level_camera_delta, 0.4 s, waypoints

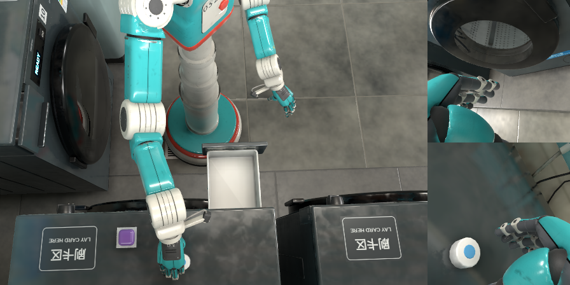R -65 756 -27, 0 100 -3, 4 -3 -100, 57, tips 10 -2 82, 14 64 83, 3 65 83, -8 65 80, -19 65 69. L 209 1015 405, 0 100 0, -73 0 68, 63, tips 10 8 81, 14 -69 82, 3 -70 83, -8 -70 80, -19 -69 68. Camera 1775, 1 96 27, 100 -1 0

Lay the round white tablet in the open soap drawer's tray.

R504543483500499500486t500508500i500494500m500492500r500492500l501494502 L500500500500500500500
